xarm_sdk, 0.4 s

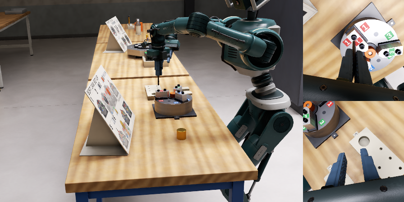R 402 -302 199, 31 55 -77, 86 -50 -1, 26. L 471 -18 203, 0 0 -100, -82 -57 0, 6. Base. Camera 672 1836 692, -8 -94 -32, -100 9 -2
right.set_servo_cartesian([402.0, -302.0, 198.9, -179.3, -39.2, 59.2])
right.set_gripper_position(201)
left.set_servo_cartesian([471.0, -17.6, 202.8, -179.9, 0.1, -55.1])
left.set_gripper_position(43)
base.move(0.0, 0.0, 0.0)

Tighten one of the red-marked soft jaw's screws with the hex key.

right.set_servo_cartesian([402.0, -302.1, 199.0, -179.3, -39.3, 59.2])
left.set_servo_cartesian([470.7, -17.7, 182.3, -179.9, 0.1, -55.2])
left.set_gripper_position(0)
base.move(-0.1, 0.1, 0.0)
